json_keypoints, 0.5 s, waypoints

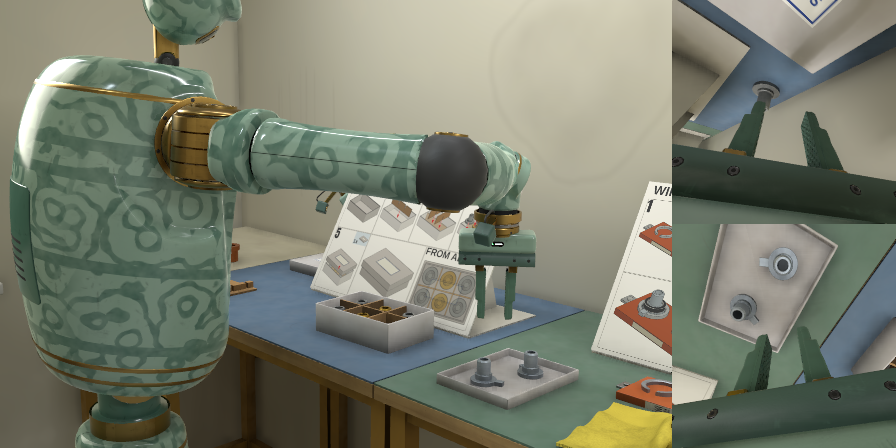R 496 -284 96, 0 0 -100, -82 57 0, 29. L 651 348 82, 43 -45 -79, 72 69 0, 40. Base. Camera -252 -1312 471, 42 89 -19, 90 -43 0
{"right": {"points": [496.5, -283.7, 215.6, 516.3, -298.0, 95.6, 476.1, -270.0, 95.6]}, "left": {"points": [600.4, 401.2, 176.5, 673.0, 368.4, 81.9, 629.9, 326.8, 82.2]}, "base": [0.0, 0.0, 0.000]}

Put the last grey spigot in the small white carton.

{"right": {"points": [496.4, -284.2, 215.8, 516.2, -298.4, 95.8, 476.0, -270.5, 95.8]}, "left": {"points": [633.7, 325.7, 158.1, 708.1, 294.8, 63.8, 663.1, 250.8, 63.7]}, "base": [0.2, 0.5, -0.001]}
